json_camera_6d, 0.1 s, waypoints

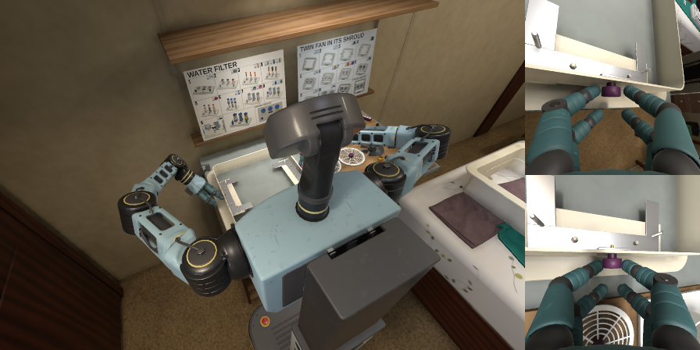R 197 -41 1115, -42 53 74, -40 -84 38, 21, tips 18 -19 132, 19 19 132, -19 15 131, -19 -14 131. L -187 99 1011, 70 61 36, 31 20 -93, 28, tips 18 22 131, 19 -23 131, -19 -20 131, -19 21 131. Base. Camera 828, -6 -69 -72
{"right": {"position": [0.197, -0.041, 1.115], "rotation": [-0.818, 0.132, -0.560, -0.396, -0.836, 0.381], "gripper": 0.021, "thumb": [0.018, -0.019, 0.132], "index": [0.019, 0.019, 0.132], "middle": [-0.019, 0.015, 0.131], "ring": [-0.019, -0.014, 0.131]}, "left": {"position": [-0.187, 0.099, 1.011], "rotation": [0.639, -0.767, 0.053, 0.312, 0.195, -0.930], "gripper": 0.028, "thumb": [0.018, 0.022, 0.131], "index": [0.019, -0.023, 0.131], "middle": [-0.019, -0.020, 0.131], "ring": [-0.019, 0.021, 0.131]}, "base": [0.000, 0.000, 0.000]}

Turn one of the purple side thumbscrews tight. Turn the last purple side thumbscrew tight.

{"right": {"position": [0.197, -0.041, 1.115], "rotation": [-0.819, 0.129, -0.559, -0.392, -0.837, 0.382], "gripper": 0.004, "thumb": [0.018, 0.012, 0.116], "index": [0.019, -0.023, 0.105], "middle": [-0.019, -0.022, 0.107], "ring": [-0.019, 0.023, 0.106]}, "left": {"position": [-0.187, 0.102, 1.012], "rotation": [0.622, -0.773, 0.126, 0.279, 0.068, -0.958], "gripper": 0.016, "thumb": [0.019, 0.017, 0.131], "index": [0.019, -0.017, 0.131], "middle": [-0.019, -0.014, 0.131], "ring": [-0.019, 0.015, 0.131]}, "base": [0.000, 0.000, 0.000]}
